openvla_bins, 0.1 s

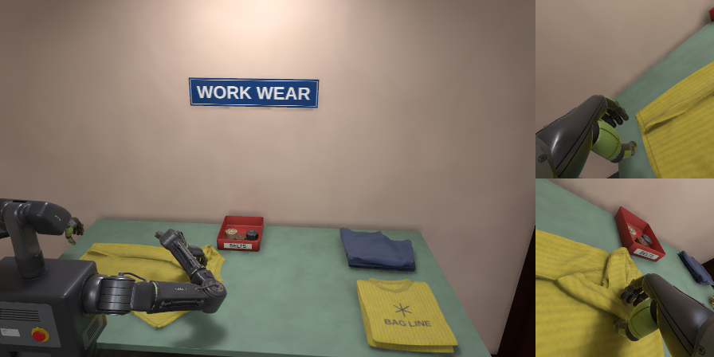R -316 376 1638, 0 92 39, 63 -30 72, 39, tips 15 20 124, 21 75 125, 4 74 125, -12 74 121, -28 75 109. L -821 253 1675, 3 80 61, -11 60 -79, 40, tips 15 -19 124, 21 -75 125, 4 -75 126, -13 -75 121, -27 -77 109. Base. Camera 994, 0 -93 -37

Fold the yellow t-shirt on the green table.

128 128 128 128 128 128 87 128 130 128 128 126 128 128 125 128 128 126 128 128 125 128 128 128 128 128 128 128 107 128 128 128 128 128 128 128 128 128 128 128 128 128 128 128 128 128 128
